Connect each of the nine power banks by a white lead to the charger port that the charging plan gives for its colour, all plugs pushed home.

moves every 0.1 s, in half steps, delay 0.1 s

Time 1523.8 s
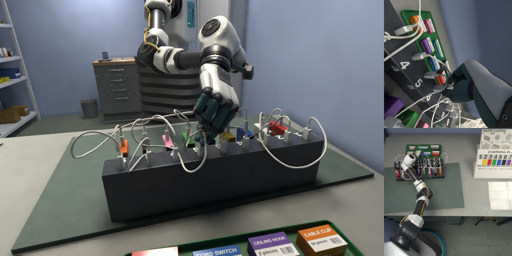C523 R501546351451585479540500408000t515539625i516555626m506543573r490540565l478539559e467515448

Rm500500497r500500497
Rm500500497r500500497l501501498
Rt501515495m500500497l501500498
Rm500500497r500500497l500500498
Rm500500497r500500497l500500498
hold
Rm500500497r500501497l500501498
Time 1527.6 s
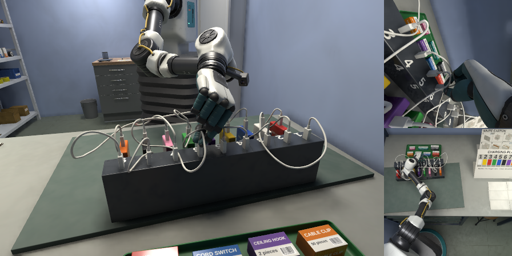C523 R500548353454583468540487409000t511543624i516557626m507545563r490542556l478542551e460518450

hold
hold
hold
R498506502502500500500
R496510501506500501500
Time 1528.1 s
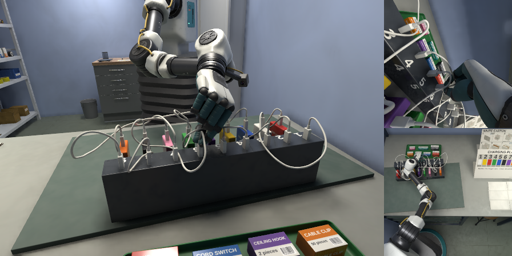C523 R500548353454583468540487409000t511543624i516557626m507545563r490542556l478542551e460518450

R494506501
R496502501t505512496r500501500
R496502501t504506498i501491497m500500502r500500501l500499501
Rt503495500i500501499m500497504r500499506l501498505
Rt503488500i499508500m500499509r501497506l501498508
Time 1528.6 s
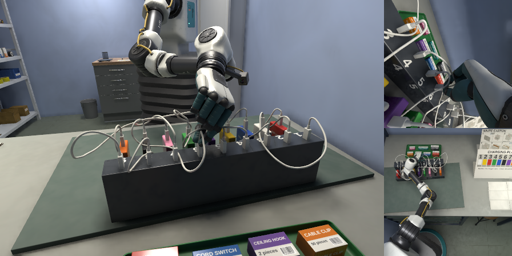C523 R500547353454583469540489409000t512541624i516557625m507544565r490542558l478540552e460517450

Rt503486500i499509500m500499508r500498508
Rt503486501i499510501
Rt501493500i499507500r500501503l500500502
Rt500499500i500502500m499501503r500501502
Ri500499500
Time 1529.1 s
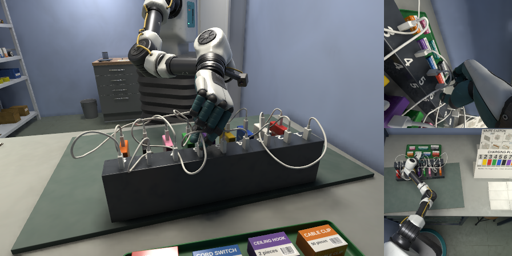C523 R500548353454583470540490409014t515527624i515568625m506543574r490540566l478539560e459517450

hold
Rt500501500i500498500
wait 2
R502494502498502500500t500495500i500504500
R506490503496502497500t500493500i500506500
R508488501t500492500i500508500
R508488501m500500499
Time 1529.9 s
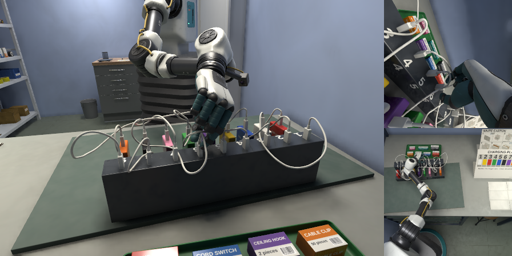C523 R500547353454583469539488409019t515523624i516570625m506544575r490541566l478539560e460518450

R510486502500502500500t500495500i500505500
R511482504500504500500t500495500i500505500
R515480505500506500500t500495500i500505500
R515482507500506500500
R517486507
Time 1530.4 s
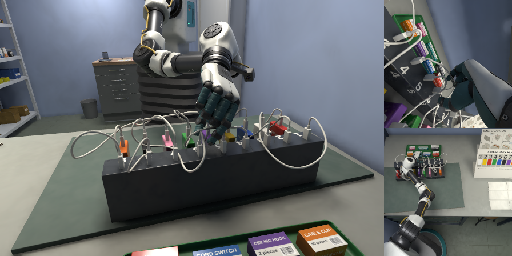C523 R503544353454584471536488408030t515516624i516578625m506544574r490541566l478539560e466518450

R521492508
R522496510
R522496510t500502500
R519500508500498502500t500506500i500495500m500499499r500500499
R519504508500496502500t500504500m500499500r500499500
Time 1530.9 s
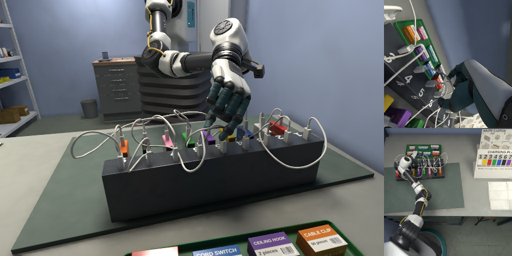C523 R509543354453584471536488407031t515515624i516579625m506544574r490541566l478539560e472519451

R517506507498496502500t500503500i500497500
R517504507498496502500t500508499i500493499m500500498r500500498l501500498
R511504504t500504500i500495500m500501500r500501500l501500500
R504504503500498502500t500503500
Rt500502500i500497500r500500501l500500501
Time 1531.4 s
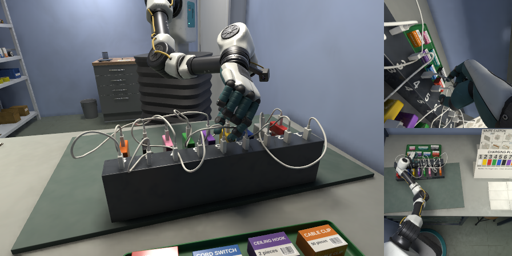C523 R513545355453582469538488408018t515524624i516571625m506543573r490540565l479539559e475520453

R497502504t500499500i499500500m500500501
Rt500504499i500495499m500499500r500500499l500500499
Rt500502500i500497500m500500501r499500500l500499500
Rm501500500r500500499l500500499
Rt500507499i500493499m500500498r500500498l500500498
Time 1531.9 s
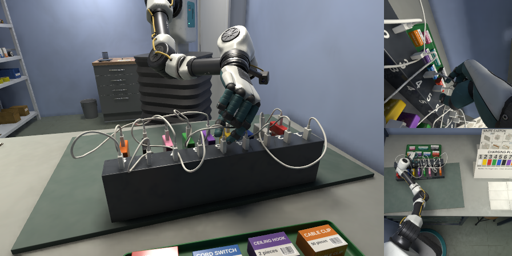C523 R512546355452582469539488409014t515526624i516567625m506543574r490540566l479539559e475521453

Rt500500501i500499500m500501500r500500501l501500500
Rt500502500i500497500m500500501r500500501l500500501
R499496504t500501501i500498501
Rt500504500l500500501
Ri500496500
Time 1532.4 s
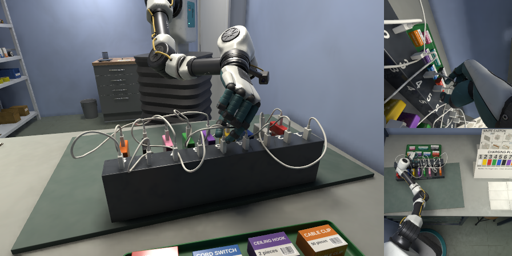C523 R512546355452582469539488409009t515529624i516563626m507543574r490540566l478539559e474521453

R499496504t499504500i500494500
Rt499504500
Rt500504500i501495500
Rt500504500i501494500
Rt501504500i501494500
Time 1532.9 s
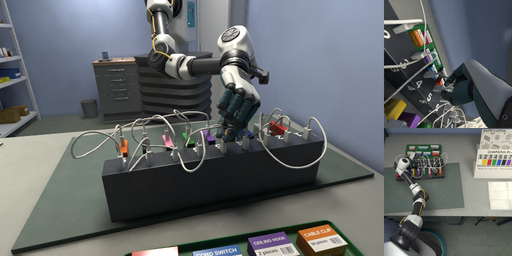C523 R512546355452582469539488409000t515535624i516557626m507543575r490540566l479539560e474521453

Rt500504500i500494499
Rt500505500i500497499
R499496504t501504499i501493498m500500499
Rt501509497i502488496m500500497r500500498l500501498
Rt502514495i503483494r500500497l501500497
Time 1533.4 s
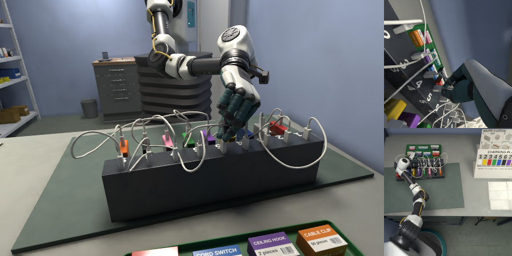C523 R512546355452582469539488409000t515537625i516554626m507543574r490540566l479539560e474521453

R497502506i503484494m500500497
R497508507m500500497r500500497l501501497
R499514508m500500497r500500497l501500497
R499518508m500500497
R497522507502500498500m500500497r500500497l500500498
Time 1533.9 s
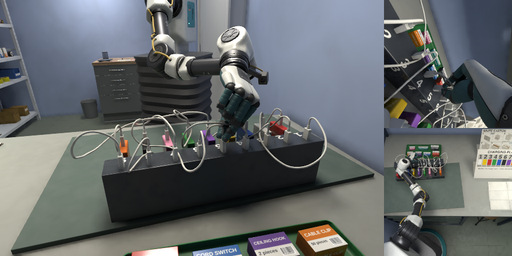C523 R512547356452582468539487409000t514537624i518552626m507544569r490540561l479540555e474521453

R497524507
R497526506m500500497r500501497l500500498
R497528506504500501500
R495530505m500500497r500501498l500501498
hold
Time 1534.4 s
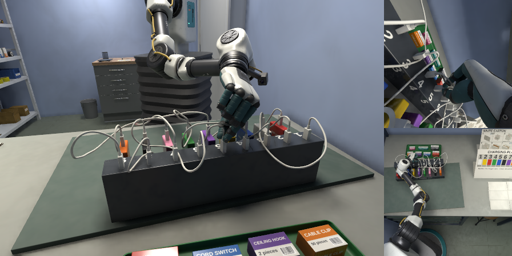C523 R513547356453582467539486409000t513539624i518553626m507544565r490541558l479539552e473522453

R495530507
R497530507m500501499r499501499l500501499
hold
hold
R500506498502500500500r500502499
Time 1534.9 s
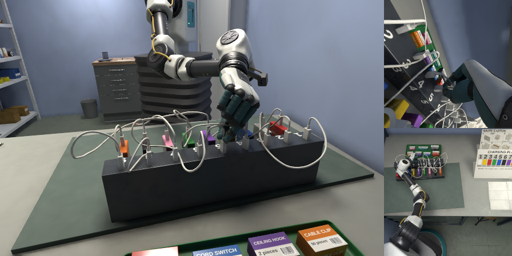C523 R513547356453582467539485409000t513539624i518554626m507544563r490542556l478541551e474522454

R498512498504500501500
R498506498
R498500500504500501500
R498498500t503507498i500492497m500500502r500499502l500499501
Rt502496499i498507500m500499507r500499503l501499503
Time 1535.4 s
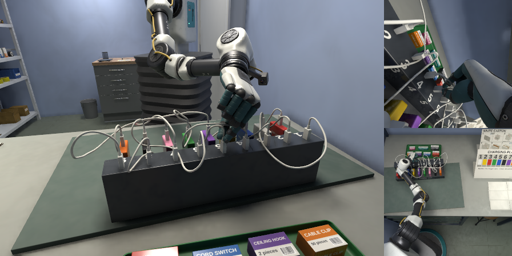C523 R513547355453582468539487409000t514537624i518551626m507545563r490543556l478541551e474521453

Rt501488500i497517500m500498508r500497508l501498507
Rt501487500i497519499m500499508r500498505l501499505
Rt502487500i498516499m500500503r500499503l500499503
Rt501494500i499506500m500500502r500500502l500500502
Rt500499500i500501500m500500502
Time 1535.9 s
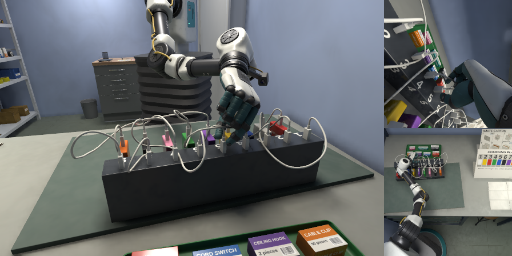C523 R512547355453583468539487409018t515523624i515570625m507543572r490541562l479539557e474521453

Rr500500502
Rt500502500i500498500r500500502l500500502
hold
Rt500501500
Rr500500501
hold
R499492504t500494500i500506500
R501484504
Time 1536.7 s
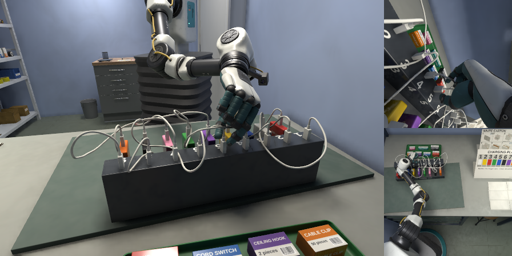C523 R513547355453583468539487409018t515524624i515570625m507543574r490540566l478539560e474521453

R503472505500502502500
R506460503
R505446507500502502500
R502436513499500504500
R493436527499502506500
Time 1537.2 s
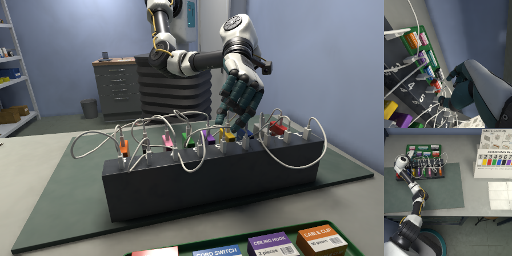C523 R514537356451582469539488409025t515518624i515575625m507543574r490540566l478539560e476519451

R479446547499506508500
R464464562500508510500t500503500i500498500
R455482569500506510500t501508499i501493499m500501498r500500498l501500499
R451496564500504508500t500501500i500499500m499501500r500499500l501500500
R455504555501504506500t500505499i500495499m500500499r500500499l501500499
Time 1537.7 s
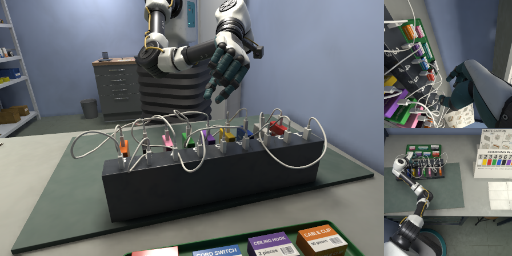C523 R505530369444578470536490407019t516523624i516571625m507544573r490540565l479539559e462519451

R463506544501504506500t499500501i499499501m500500501r500500501l500500501
R473506534t500503500i500497500l500500499
R484502521501502504500t500507499i501493499m500500498r500500498l500500498
R492498511t500499500i500501500m500500501r500500501l500499500
Ri500502500r500500501l500500501
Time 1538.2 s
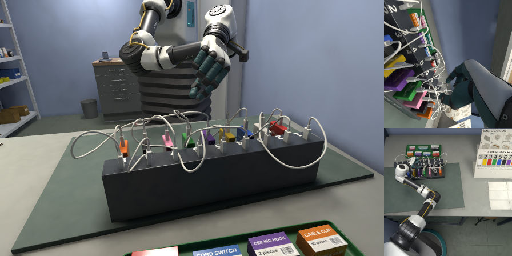C523 R499531376441575471534491406012t515528623i516566625m507543572r490540565l479539558e452517451

R502498502
hold
R500500502
R498506502500500498500
R498514500
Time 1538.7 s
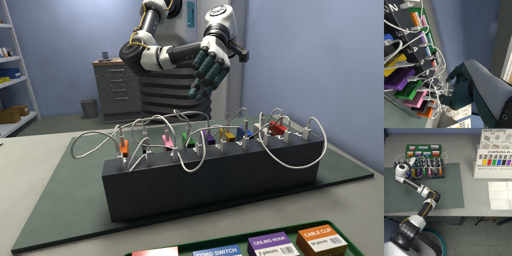C523 R499532376441576472534492406019t515523624i515570625m507543574r490540566l479539560e451517451

R496520499502502498500
R496524499503502496500
R496528499503502496500
R494528499503502496500
R492530499503502494500
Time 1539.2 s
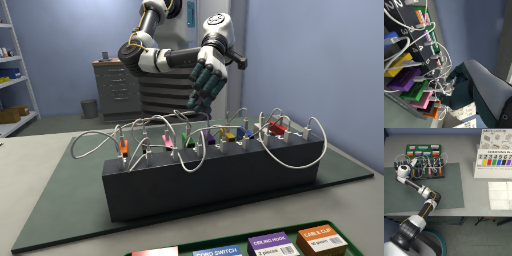C523 R498539376443578475532493406019t515523624i515570625m507543574r490540566l479539560e450518452

R488528498503502494500
R486528497503502493500
R486526497501502492500i500501500
R490518500501500494500t500505500i500497500m500500499r500500499l500500499
R496512501501500496500t500503500m499500500l501500500
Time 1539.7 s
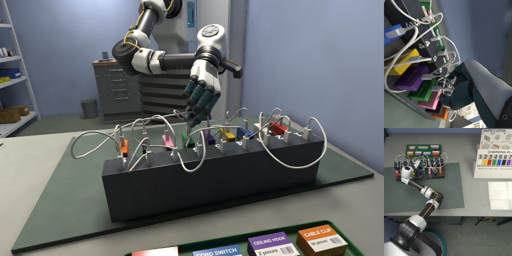C523 R495547375447581477531493405018t515524624i515570625m507543574r490540566l479539560e444516452

R498506502t500504500i500498500
R498504502500500498500t500501500i500499500
Rt500504499i500497499
Rt500499500i500499500
Rt500503499i500497499
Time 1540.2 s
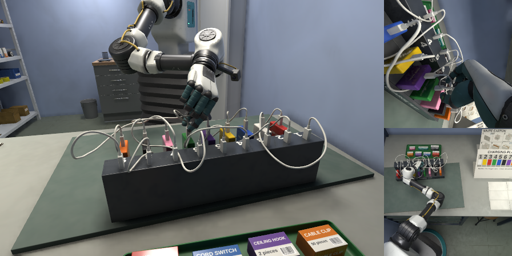C523 R494548375448582477531493405012t515528624i516567625m506543574r490540566l479539559e443515451

Rt500507499i500493499m501500497r500500497l500500498
Rt501511497i501489497l500500497
Rt501510498i501491498m500500497r500500497
Rt500492502i499506502m500500502r500500502l500500502
Rt499488503r500500502l500500502
Rt499487502
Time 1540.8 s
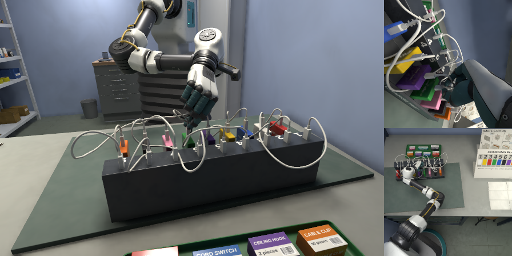C523 R494548375448582477531493405004t516533623i516562624m506543572r490540564l479539558e443515451

R504498501t499495500r500500501l500500501
Rt500499500
Rt500502500
hold
hold
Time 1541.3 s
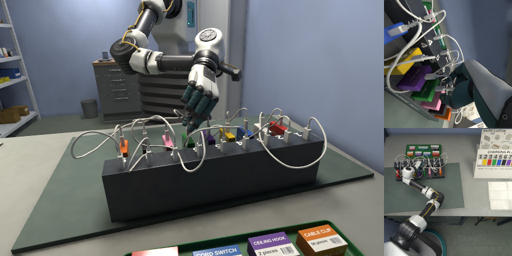C523 R495548375448582477531493405014t515526624i515567626m507543574r490540566l479539560e444516452

R498498502t500505500i500494500
Rt500505500
R498498502t500505500i500494500
Rt500505500i501494500
Rt500504500i501494500
Rt500505500i501494500
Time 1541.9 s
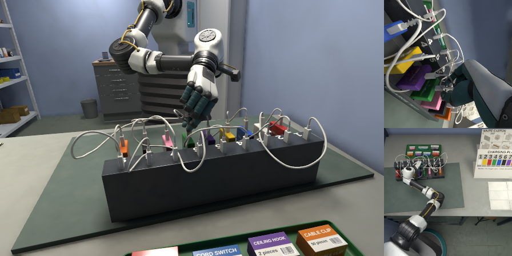C523 R494549374448582477531493405004t515533624i516559626m507543574r490540566l479539560e443515452

Rt500505500
Rt500506498i501492497
Rt501513496i502485495m500500497r500500497l500500498
Rt502518494i503481493l501500497
Rt502515495i503484494m500500497
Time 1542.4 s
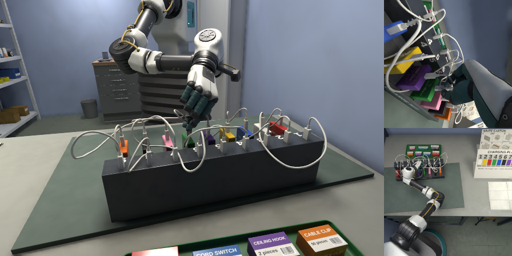C523 R494548374448582477531493405000t515536624i516555626m507543572r490540564l479539558e443515452

Rt501508498i502490497m500500497r500500497l501501497
Rm500500497
R500504502i501491497r500501498l500501498
R499508506
R499512508
R498514510
